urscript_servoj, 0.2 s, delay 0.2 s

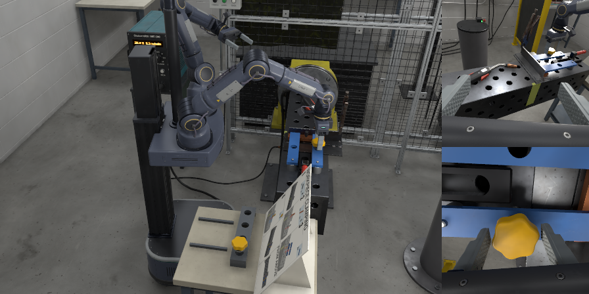R joints -12 50 -12 70 -12 63 10, 587 -176 187, 0 0 -100, 1 100 0, 63. L joints 32 -24 -34 123 48 85 65, 263 339 426, 76 -57 -30, -58 -81 6, 110. Torso joints 520. Base. Camera 277 -1718 1177, -5 83 -55, 100 5 -2
servoj([-0.2108, 0.8717, -0.2086, 1.2205, -0.2096, 1.0955, 0.1793]) # right
rq_move(110) # right
servoj([0.5607, -0.4208, -0.5957, 2.1431, 0.8452, 1.4817, 1.1272]) # left
rq_move(0) # left
set_torso([0.520])
set_base([0.000, 0.000, 0.0000])

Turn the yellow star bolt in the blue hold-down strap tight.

servoj([-0.0981, 0.8595, -0.0055, 1.2242, -0.3782, 1.1190, -0.6410]) # right
